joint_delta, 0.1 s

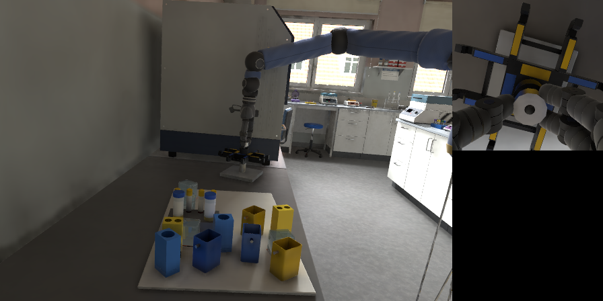R joints 110 64 -126 88 -70 8 -142, 754 -642 163, 3 0 -100, -26 -97 -1, 23, tips 0 -24 175, 15 21 178, -15 23 177. Torso joints 825. Base. Camera 922 786 463, -6 -97 -24, -100 4 7

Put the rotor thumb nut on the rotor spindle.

R485500521499488488740485t500514495i500489496m500489497 T501 B500500500
